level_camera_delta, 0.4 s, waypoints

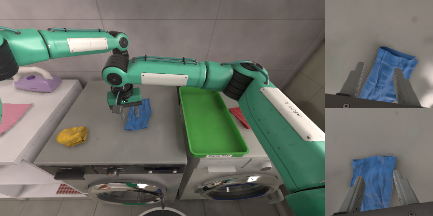R -132 399 356, -1 100 7, -97 0 -23, 46. L -180 398 567, 3 100 -7, 97 -1 24, 46. Base. Head 0 45. Camera 509, 0 71 70, 100 0 0

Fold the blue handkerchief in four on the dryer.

R544504537504449502500 L480503467495449497500 B500500500
